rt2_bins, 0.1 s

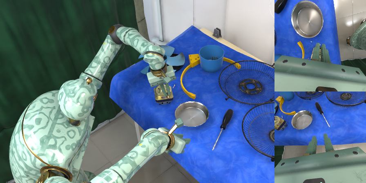R 669 -7 148, 43 60 -68, 82 -58 0, 24. L 582 245 143, 19 -3 -98, -94 -30 -17, 6. Camera 741 -851 1253, -18 69 -70, 98 14 -12

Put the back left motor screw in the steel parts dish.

0 128 128 128 128 128 128 200 133 126 127 123 124 140 255
